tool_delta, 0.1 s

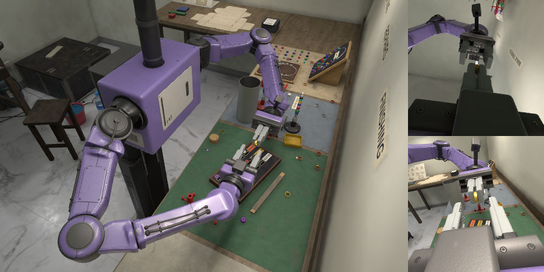R 139 630 559, 47 1 88, 88 0 -47, 43. L 167 631 612, -47 0 -88, 88 0 -47, 5. Base. Camera 930, -1 70 71, 100 1 0

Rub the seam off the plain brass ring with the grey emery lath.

R500500500500500500500 L500501500500500499495
